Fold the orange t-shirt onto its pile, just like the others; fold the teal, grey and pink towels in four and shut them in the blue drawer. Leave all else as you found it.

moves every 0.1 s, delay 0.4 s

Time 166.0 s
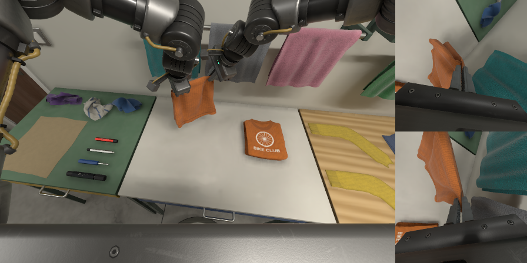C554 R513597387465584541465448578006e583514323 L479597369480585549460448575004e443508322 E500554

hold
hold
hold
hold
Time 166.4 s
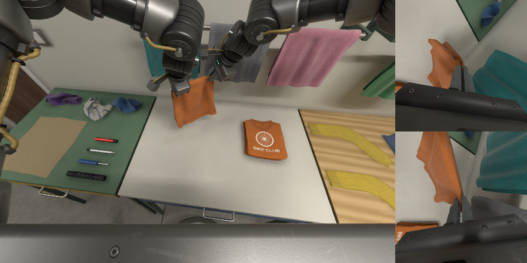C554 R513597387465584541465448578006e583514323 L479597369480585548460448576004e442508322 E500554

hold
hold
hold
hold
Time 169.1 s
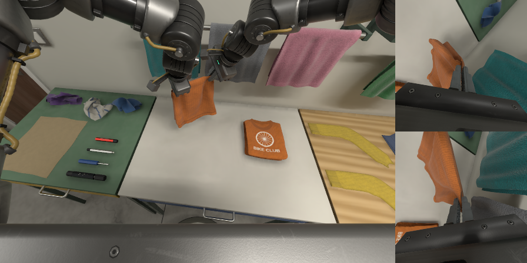C554 R513597387465584541465448578006e583514323 L479597369480585548460448576004e442508322 E500554

R505500499 L505499500500500501500 B500500441
B500500432
R502499500 B500500425
B500500422
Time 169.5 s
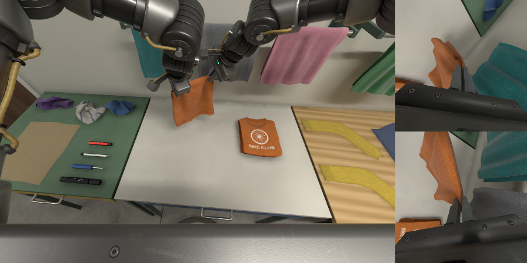C554 R513597386465585541465448578006e582514325 L479597369481585548460448576004e442508321 E500554

R500499499 B500500422
L500500499 B500500423
B500500427
B500500435
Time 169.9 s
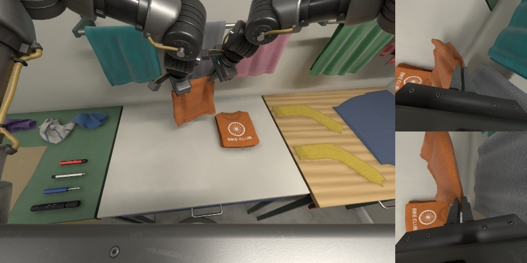C554 R513597387465584541465448578006e580514325 L479597369480585548461448576004e440508320 E500554

B500500446
L498499499 B500500458
R497499499 L496499499 B500500471
R496499500 B500500486
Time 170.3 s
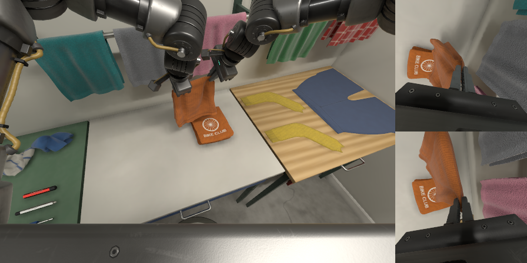C554 R513597386465584541465448578006e581514325 L479597369480585548461448576004e441508321 E500554

R496500500 L496500500
hold
hold
hold
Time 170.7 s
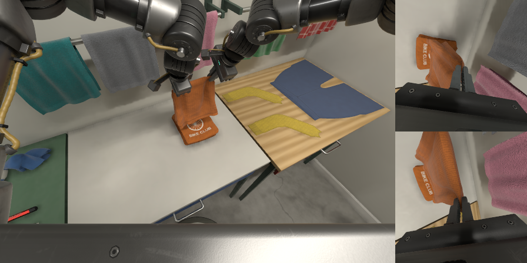C554 R513597386465584541465448578006e583514324 L479597369480585548461448575004e442508322 E500554

hold
hold
R499500502 L499500502
R495501513503500502500 L495501513503500502500
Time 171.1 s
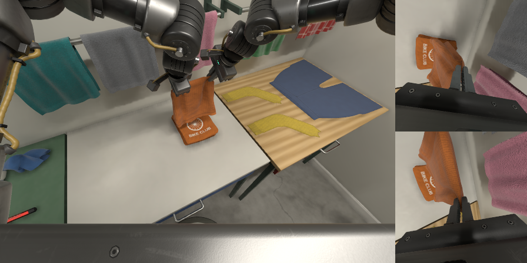C554 R513597386465585541465448578006e584514323 L479597369480585548460448576004e443508322 E500554

R491502525506500503500 L491502525506500503500
R489503532508501504500 L489503532508500504500
R489503535508501505500 L489503535509500504500
R489503534508501505500 L488503534509500504500
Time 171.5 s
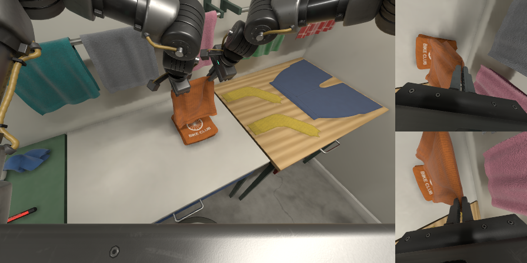C554 R513597387465584541465448578006e583514324 L478597370480585549461447575004e442508323 E500554

R489502533509501505500 L489502533509500504500
R489502532509501505500 L489502532509500504500e508509503
R490502531508501505500 L490502530508500504500e509510503
R493501521505500503500 L494501520505500503500
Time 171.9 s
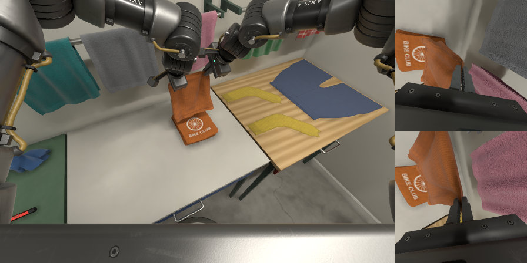C554 R509598400461578549468439572006e580520326 L474598382475578557463438569004e444511324 E500554

L497500509
R500499500501500500500
L500499497501500500500
hold
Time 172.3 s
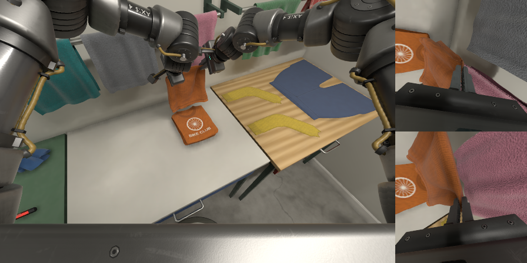C554 R505599411457570556473430566006e576528329 L471599394472571564466430563004e447516326 E500554

R500499500
L500500501
hold
hold
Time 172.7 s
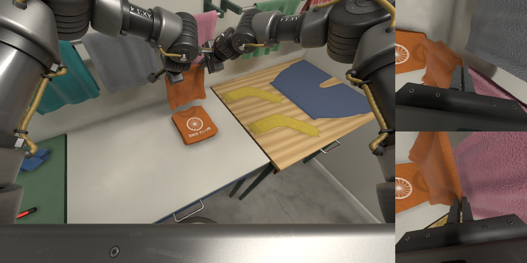C554 R504599413456569558473429565006e575529330 L470599396471569566467428561004e447517326 E500554

L499499500
hold
hold
hold
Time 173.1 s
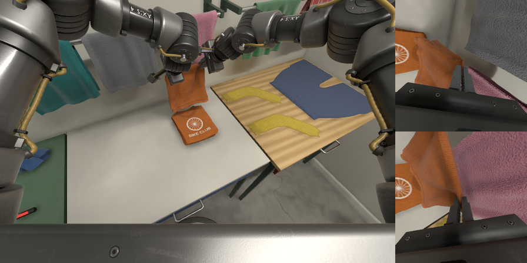C554 R504599413456569558473429565006e575529329 L470599396471569566467428561004e447517326 E500554

hold
hold
hold
hold
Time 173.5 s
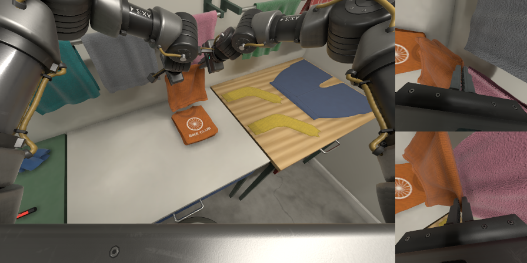C554 R504599413456569558473429565006e575529330 L470599396471569566467428561004e447517326 E500554

hold
hold
hold
hold
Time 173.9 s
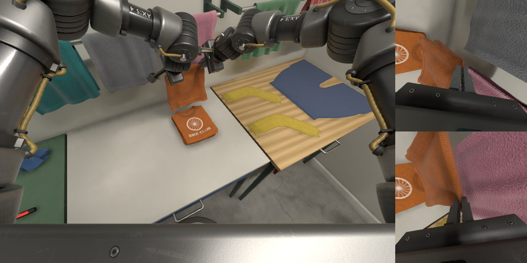C554 R504599413456569558473429565006e575529330 L470599396471569566467428561004e447517326 E500554

hold
hold
hold
hold
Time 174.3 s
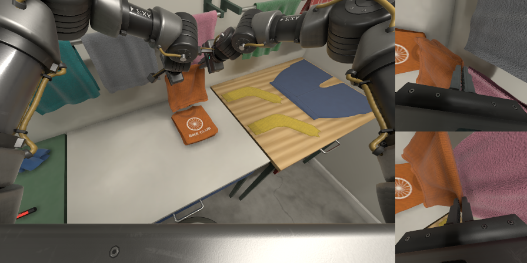C554 R504599413456569558473429565006e575529330 L470599396471569566467428561004e447517326 E500554

hold
hold
hold
hold
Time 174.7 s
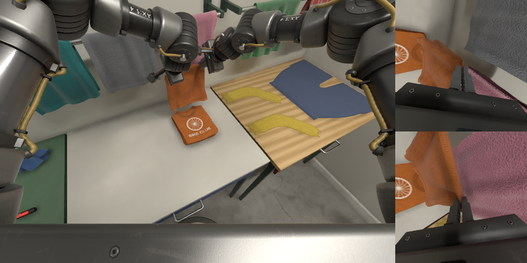C554 R504599413456569558473429565006e575529330 L470599396471569566467428561004e447517326 E500554

hold
hold
hold
hold
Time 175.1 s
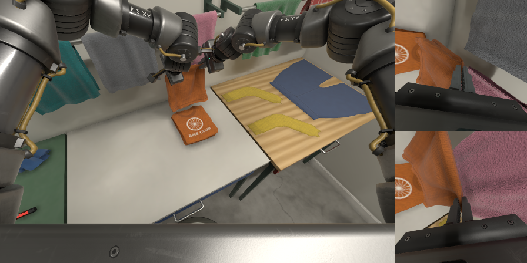C554 R504599413456569558473429565006e575529330 L470599396471569566467428561004e447517326 E500554

hold
R497511505502500501500 L497511505501500501500
R495522510503500502500 L495522510502500501500e500522508
R495529510503500502500 L495529510503500502500e498532511
R497526507503500502500 L496527507504500502500e499527508
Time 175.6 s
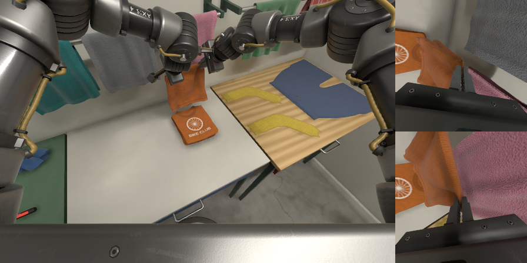C554 R504599413456569558473429565006e575529330 L470599396471569566467428561004e447517326 E500554

R501524498 L501524498
R505521489 L505521489
R509517482 L510518482
R511518479 L511518479
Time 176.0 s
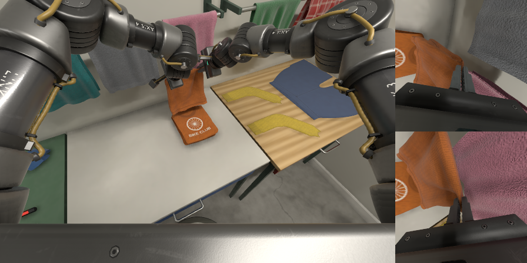C554 R503608416455566560474426562006e573535331 L468608399469567567469426559004e446524328 E500554

R511519480 L510519480499500500500
R509521482499500500500 L509520482
R508520483499500499500 L508520483499500499500
R508519482498500499500 L509519482499500499500
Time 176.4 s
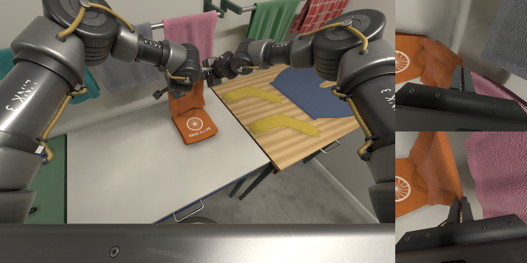C554 R505616412455565561475425561006e576540332 L470616395469566569469425558004e448531330 E500554

R509517482e515511498 L508518482498500499500
R509518482e516515498 L509518482
R509518483499500499500e513513498 L509518483
R509519484 L509519483499500500500
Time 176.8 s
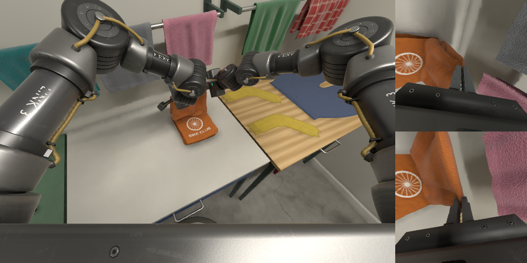C554 R508624405455566560474426562006e581543331 L474624388470567568468426559004e452535330 E500554

R508518484498500499500 L508519484498500500500e512510498
R508519484 L508519483498500499500
R507519483498500499500 L508519483498500499500
R509521483498500499500 L508520483498500499500
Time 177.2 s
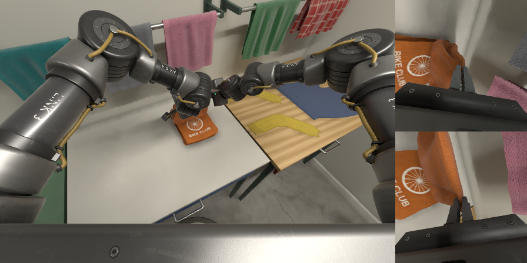C554 R512631398456567559474427563006e587547330 L477631381470568567468427560004e455540330 E500554

R508519484498500499500 L508519484498500499500
R509520484497500499500 L508520484497500499500
R507520484497499499500 L508520484497500499500
R507520484497499499500 L508521484497500498500
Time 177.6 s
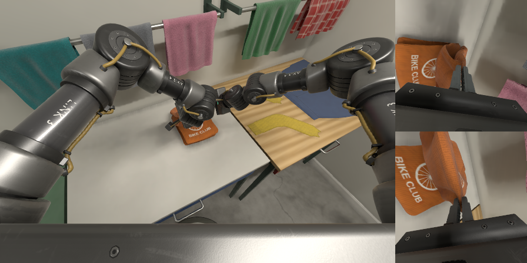C554 R515638392457569558473429565006e590551330 L480638375471570565467429562004e459545330 E500554

R507521485498500498500 L508521485498500498500
R508521486498500498500 L507521486497500499500
R507521487497500498500 L506521487497500499500
R507522487497500499500e504517497 L506521487497500499500
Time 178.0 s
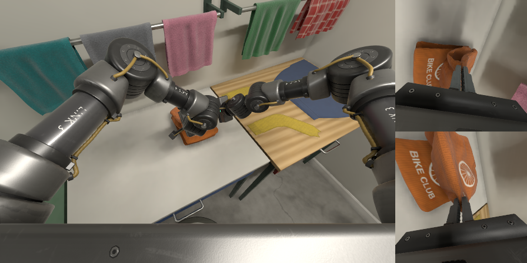C554 R518647385457572555471432567006e593555329 L484647368472573562466432565004e462551329 E500554

R505522488497500499500e507521495 L506522488498500498500
R505521489498500499500 L506521490498500498500
R503513494 L503514493
R502505498 L501505497499500500500
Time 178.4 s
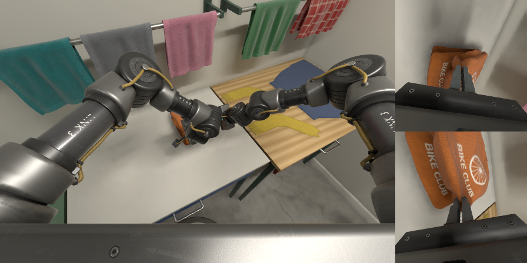C554 R521655380459575552470435570006e594559328 L486655363473576560465435567004e464558328 E500554

hold
R500500499
hold
hold
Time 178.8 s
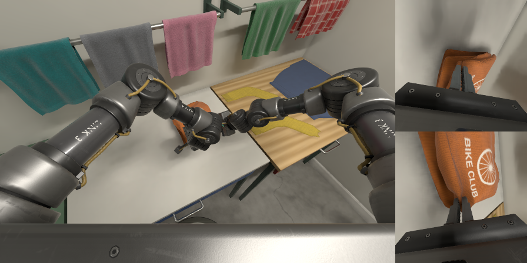C554 R522662376460576550469437571006e596566326 L488662359475577558463437568004e465564327 E500554

hold
hold
hold
hold
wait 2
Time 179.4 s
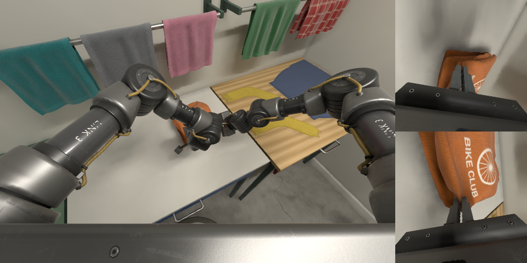C554 R523662376460576550469437571006e596566326 L488662359475578558464437569004e466564327 E500554

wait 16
R500501498 L501501497
R501503496 L502503494e506500498
R502504495 L503504492
R502504495 L503504492
R501504495 L504504491
R501505495 L503504491
R501504495 L503504492
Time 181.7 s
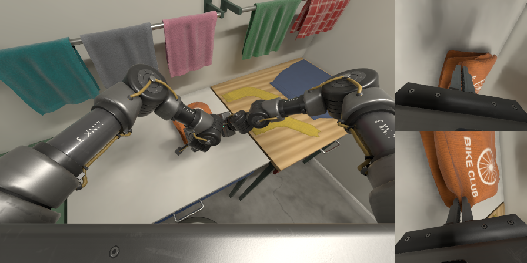C554 R523663375460576550469437571006e597567326 L489663358475578558464437569004e467564327 E500554

R501504495 L503504492
hold
hold
hold
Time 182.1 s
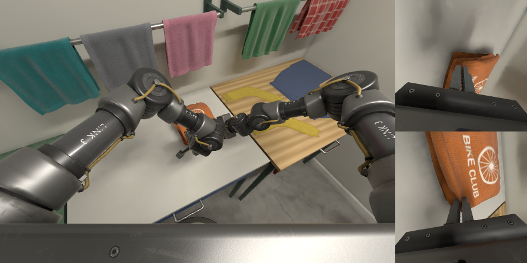C554 R524664374460576551469437571006e597568326 L490664355474577558464437568004e469566326 E500554

hold
hold
hold
R496487507 L496487506500500500500
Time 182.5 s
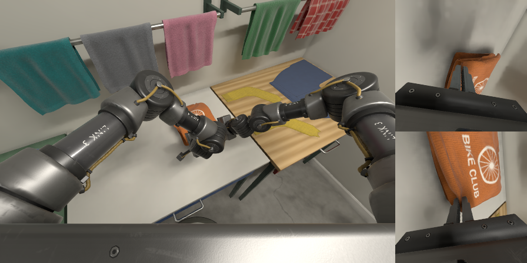C554 R524665373460576551469436571007e598569326 L491665353474577558464436568004e470567325 E500554

R492473515501500500500 L492472514501500501500
R488462521502500501500 L489463520502500501500
R487464520502500501500 L487464521503500501500
R487463520504500502500 L488464521504500502500e491471505
R489464521505500503500 L488464521505500503500e494472503
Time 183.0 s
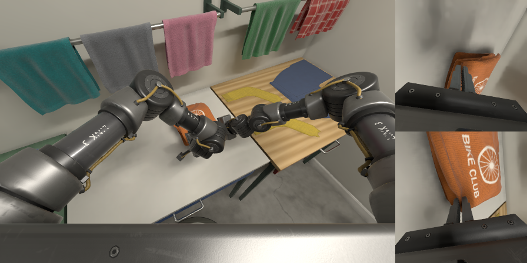C554 R524665373460576551469437571007e598568326 L491665353474577558464436568004e469566326 E500554

R489465520506501503500 L489465521506500503500e496475502
R489467520506501503500 L488467521506500503500
R487467521506501503500 L486467522506500503500e496475500
R487467522506500504500 L485467523506500503500e501469497
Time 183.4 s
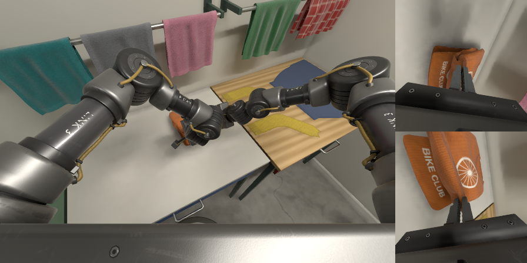C554 R519649381459574553470434569006e596559328 L486649362473575561465433566004e464554329 E500554

R486467522506500504500 L486467523506500503500
R488467522506500504500 L488467523507499503500
R487467523507501504500 L487467525508499504500
R486468525508501504500 L485468526508500504500
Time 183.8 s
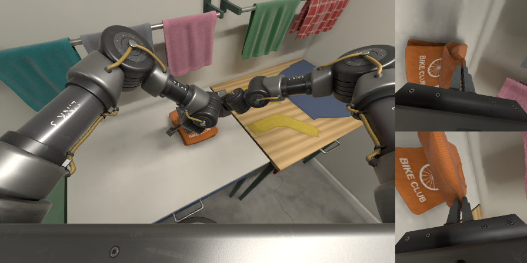C554 R514636390456568559474427564006e594554328 L481636370470568566468427561004e462544329 E500554

R485468526509501504500 L484468528508500505500
R485468527509501504500 L483468529509500505500e496485498
R485468527509501505500 L484468529510500505500
R486470525509500505500 L486470527509500504500e492492500
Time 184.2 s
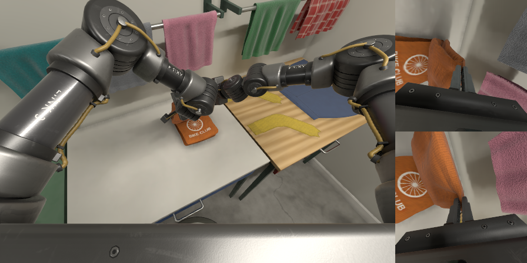C554 R509623399453560565478421557006e591549329 L476623380467561572471421553004e461535328 E500554

R491480516 L490480518506500502500e491499502
R496492507
hold
L501500499
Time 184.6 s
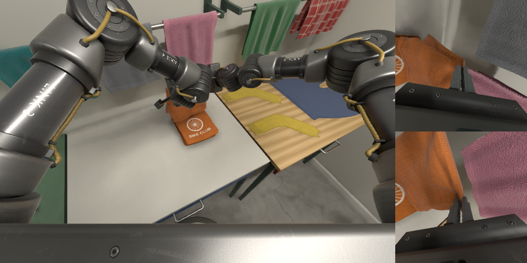C554 R504612408451551571482415549006e587548330 L470612389464552578475414545004e459529328 E500554

hold
hold
hold
L500500499
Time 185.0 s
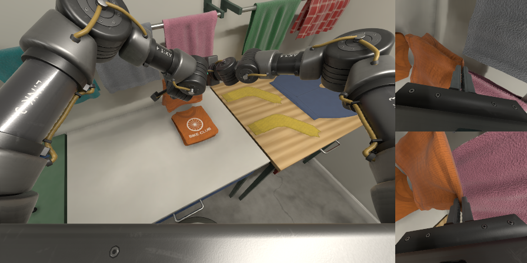C554 R501606413449545574485411544006e585547331 L467606396463545581478411539004e456528328 E500554

hold
hold
hold
hold
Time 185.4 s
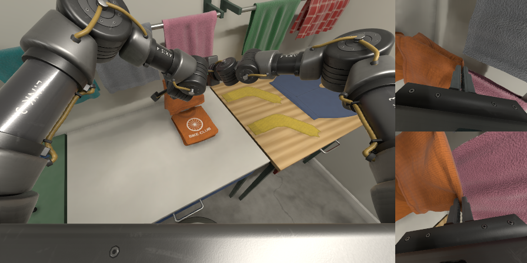C554 R501606414449545574485411544006e585548331 L467606396463545581478411539004e456528328 E500554

hold
hold
hold
hold
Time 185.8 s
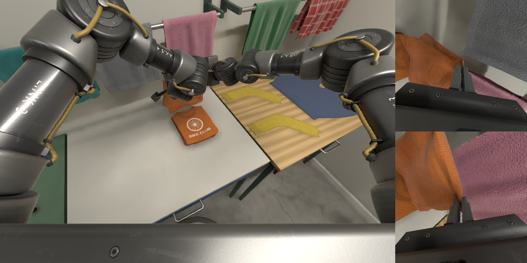C554 R501606413449545574485411544006e585548331 L467606395463545581478411539004e456528328 E500554

hold
hold
hold
hold
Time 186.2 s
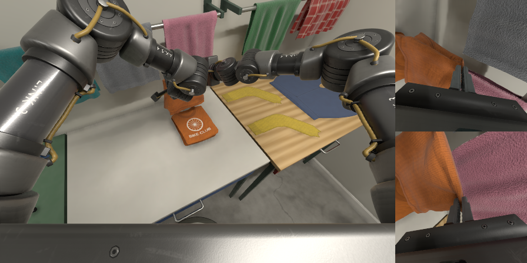C554 R501606413449545574485411544006e585548331 L467606395463545581478411539004e456528328 E500554

hold
hold
hold
hold
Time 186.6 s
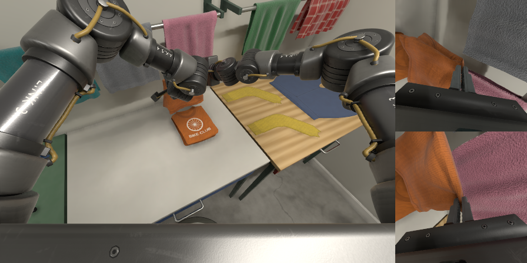C554 R501606413449545574485411544006e585548331 L467606395463545581478411539004e456528328 E500554

hold
hold
hold
hold
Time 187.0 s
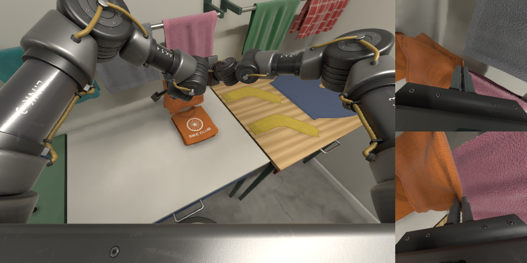C554 R501606413449545574485411544006e585548331 L467606395463545581478411539004e456528328 E500554

hold
hold
hold
hold
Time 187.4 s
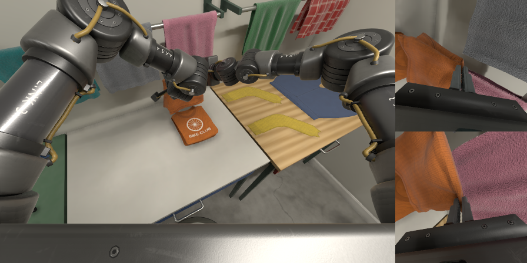C554 R501606413449545574485411544006e585548331 L467606395463545581478411539004e456528328 E500554

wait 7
R499503504501501501500 L499504504501500501500
R498507509502501501500 L498508509
R496512513502500501500 L497512512502500501500
R496513513502500501500 L495513513502500501500
R495515512502500502500 L495514513503500501500
R494516511503500502500 L494516512503500501500e494523505
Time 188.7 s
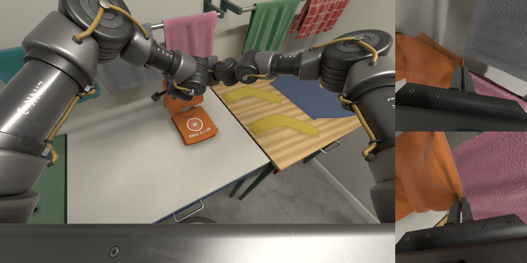C554 R501606415450544574486411543006e584548331 L467607396462545581478411539004e456529328 E500554

R494516512503500501500 L494516511503500502500e490528506
R493515513503500501500 L492516512503500502500e487529506
R491512517503501501500 L491512517e486522504
R489509520503500502500 L489508521503500501500e486520504
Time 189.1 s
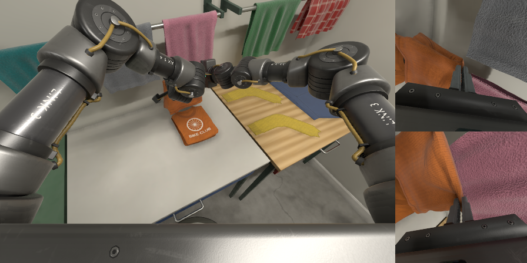C554 R499612419449541575488410541006e580554331 L465612401462542582479409536004e457535329 E500554

R489506520 L490505520e485516502
R492506516502500501500 L491507516502500501500e488517502
R495507509 L495508509e490515501
R499512502 L498512502
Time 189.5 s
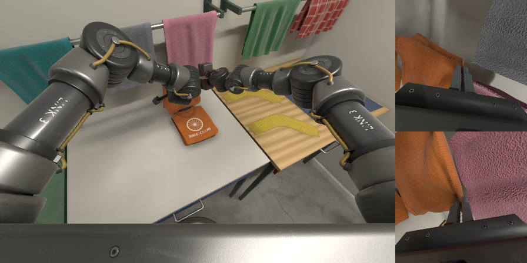C554 R497617424448538577489408538006e573562332 L463617406461539583481408534004e452545331 E500554

R501513499 L501512499
R503515497 L502515497e498514501
R504514493499500499500 L504513493499500499500e493514501
R506512488497500498500 L506513487497500498500e490514500
